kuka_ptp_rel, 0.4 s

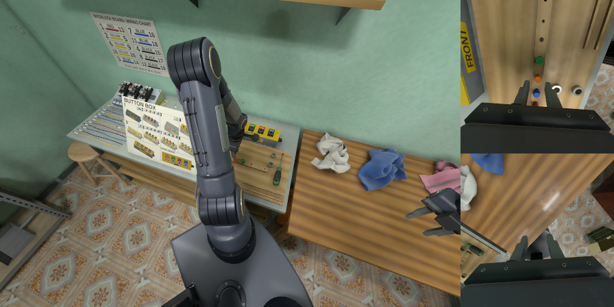R joints -6 37 18 79 -30 75 35, 523 -117 1036, 0 0 -100, -8 -100 0, 39. L joints 58 19 9 119 -32 30 -73, 266 459 858, 0 0 -100, -77 -64 0, 31. Torso joints 530. Base. Head 60 55. Camera 9 63 1532, 29 49 -82, 86 -50 0

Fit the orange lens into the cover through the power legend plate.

L: PTP_REL {A1 -1.39, A2 3.67, A3 -2.36, A4 0.26, A5 -3.22, A6 -3.78, A7 3.02}
